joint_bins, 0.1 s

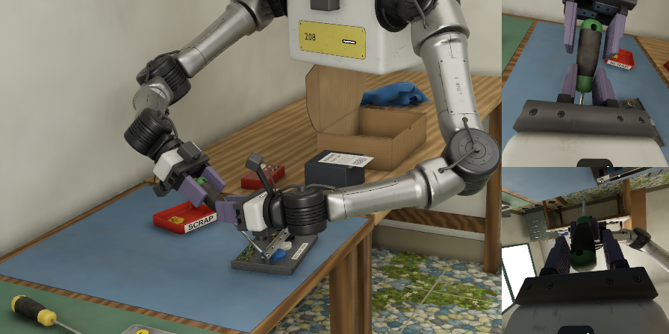R joints 61 10 -74 67 -73 58 -67, 550 111 160, -21 78 -60, -97 -26 -1, 50. L joints 27 39 -41 86 -51 47 -88, 539 158 135, 25 -96 -14, -97 -26 0, 26. Torso joints 386. Base. Camera 1454 1329 707, -61 -73 -31, -76 65 -5

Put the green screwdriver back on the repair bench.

130 134 129 136 129 130 131 136 132 128 123 128 122 120 136 0 128 128 128 128
